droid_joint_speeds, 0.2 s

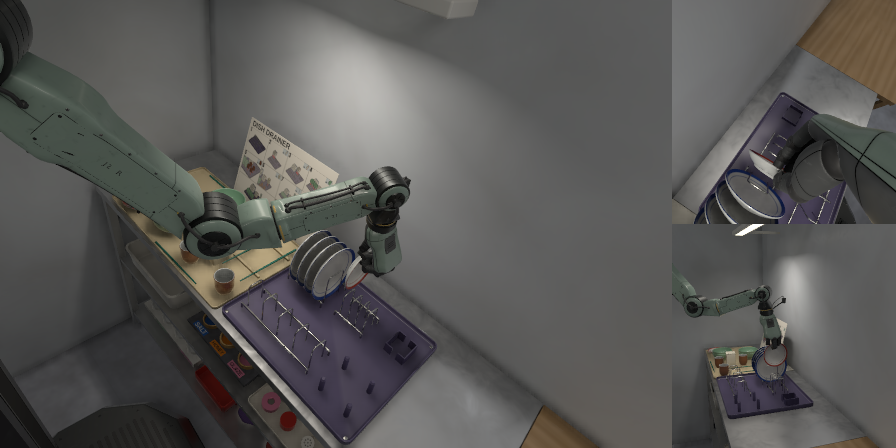R joints 24 34 73 4 -101 65, 680 -201 1049, 9 61 -79, 11 -79 -60, 0, tips 20 46 148, 30 64 149, 8 66 149, -13 52 67. Torso joints 832. Base. Camera 60 -622 1729, 59 51 -63, 74 -65 16

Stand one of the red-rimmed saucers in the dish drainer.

[-0.03, -0.09, -0.07, -0.06, 0.22, 0.09, 1.00, 0.000, 0.000, 0.000, 0.000, 0.000, 0.000, 0.000, 0.000, 0.000, 0.000, 0.000, 0.000, 0.000, 0.000, 0.000, 0.00]
